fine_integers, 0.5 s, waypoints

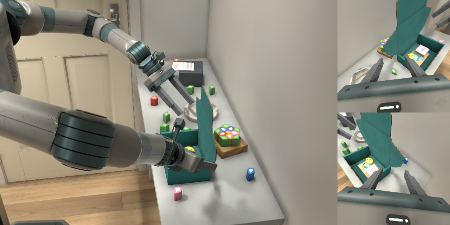R 700 -112 924, 53 55 -64, 72 -69 0, 76. L 668 195 925, 64 -43 -64, -56 -83 0, 76. Base. Camera 562 -1091 1777, 3 83 -56, 100 -4 0
69958,-11151,92410,-23746,-10116,-11091,7614,66787,19509,92507,25263,-7708,11849,7607,0,0,0

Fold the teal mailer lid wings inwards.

73575,-7112,92270,-23820,-10016,-11112,7614,71283,16309,92390,25262,-7706,11850,7607,1,18,1
